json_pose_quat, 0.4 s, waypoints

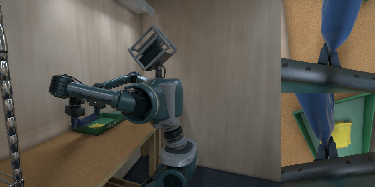R 512 -49 107, 15 0 -99, 99 2 15, 4. L 508 159 104, 14 0 -99, -99 -2 -14, 5. Base. Camera -269 866 434, 42 -89 -14, -90 -43 -2
{"right": {"position": [0.512, -0.049, 0.107], "rotation": [0.054, 0.697, 0.713, 0.054], "gripper": 0.004}, "left": {"position": [0.508, 0.159, 0.104], "rotation": [0.051, -0.712, 0.699, -0.049], "gripper": 0.005}, "base": [0.000, 0.000, 0.000]}

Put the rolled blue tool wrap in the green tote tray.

{"right": {"position": [0.590, -0.182, 0.105], "rotation": [0.108, 0.690, 0.708, 0.105], "gripper": 0.000}, "left": {"position": [0.586, 0.027, 0.103], "rotation": [0.103, -0.709, 0.691, -0.098], "gripper": 0.000}}
